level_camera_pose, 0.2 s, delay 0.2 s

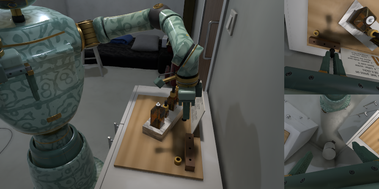R -314 286 378, 0 100 0, 76 0 66, 110. L 148 430 518, 11 99 -3, 18 1 98, 10. Base. Camera 600, 0 56 83, 100 0 0
R422571345500600500576500566110 L537607379511599497518501598010 B500500500

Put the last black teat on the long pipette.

R422572345500600500576500566110 L520598396510600498517500598000
